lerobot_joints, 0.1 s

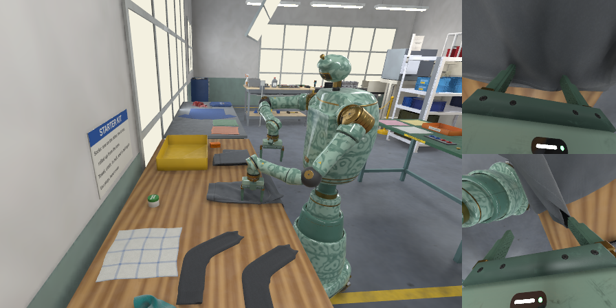R joints 88 35 -108 127 99 -90 40, 321 -116 954, 0 1 -100, 99 -14 0, 110. L joints 40 13 -50 77 72 -113 -18, 465 105 816, 0 0 -100, -99 15 0, 90. Torso joints 396. Base. Camera 684 1250 1518, -8 -93 -36, -100 8 2
{"right_j1.pos": 88.5, "right_j2.pos": 35.0, "right_j3.pos": -107.8, "right_j4.pos": 127.2, "right_j5.pos": 99.3, "right_j6.pos": -90.2, "right_j7.pos": 39.8, "right_grip.pos": 100, "left_j1.pos": 39.9, "left_j2.pos": 13.3, "left_j3.pos": -50.4, "left_j4.pos": 77.4, "left_j5.pos": 71.7, "left_j6.pos": -113.0, "left_j7.pos": -18.2, "left_grip.pos": 82, "t1.pos": 396.0, "forward.pos": 0.0, "left.pos": 0.0, "turn_left.pos": 0.0}

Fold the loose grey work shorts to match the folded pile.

{"right_j1.pos": 88.5, "right_j2.pos": 34.9, "right_j3.pos": -107.8, "right_j4.pos": 127.1, "right_j5.pos": 99.3, "right_j6.pos": -90.3, "right_j7.pos": 39.8, "right_grip.pos": 100, "left_j1.pos": 39.8, "left_j2.pos": 13.2, "left_j3.pos": -50.5, "left_j4.pos": 77.0, "left_j5.pos": 71.2, "left_j6.pos": -112.3, "left_j7.pos": -18.7, "left_grip.pos": 82, "t1.pos": 395.8, "forward.pos": 0.0, "left.pos": 0.0, "turn_left.pos": 0.0}
